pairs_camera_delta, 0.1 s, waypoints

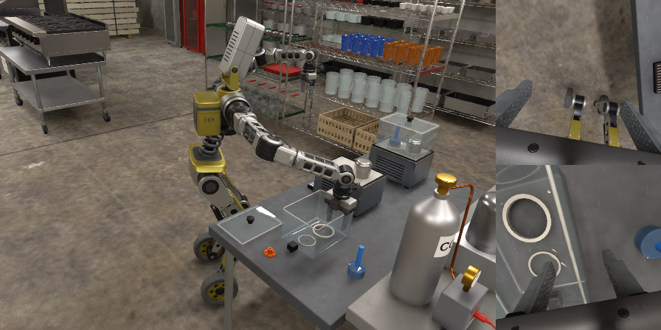R 342 220 1467, -4 88 47, 66 37 -66, 60. L 324 -396 2101, -4 88 47, 23 46 -86, 110. Base. Camera 998, 4 -88 -47

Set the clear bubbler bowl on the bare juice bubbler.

R: position x=-1 y=+11 z=+6 rotation rx=+0.1 ry=-0.1 rz=-0.1 | L: position x=+0 y=+0 z=+0 | base forward=+0 left=-1 turn_left=+0.0
